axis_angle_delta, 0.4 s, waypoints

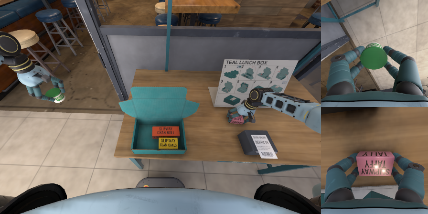R 488 -472 801, -1 -1 -100, 11 99 -1, 69, tips 19 -41 131, 19 45 131, -19 44 131, -19 -42 131. L 479 481 1040, 0 0 -100, -93 38 0, 38, tips 18 25 131, 19 -28 131, -19 -28 131, -19 26 131. Base. Head 0 54. Camera 127 0 1431, 58 0 -81, 0 -100 0

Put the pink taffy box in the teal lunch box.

right position: 0.0 0.0 1.3; gripper: 5.4; thumb: 0.0 0.9 -0.1; index: 0.0 -1.4 0.0; middle: 0.0 -1.6 -0.1; ring: 0.0 1.4 0.0
left position: 0.0 0.0 0.0; gripper: 2.3; thumb: 0.0 -0.9 -0.2; index: 0.1 1.3 -0.3; middle: 0.1 1.4 -0.4; ring: 0.1 -1.4 -0.4
base: 0.0 0.0 0.0
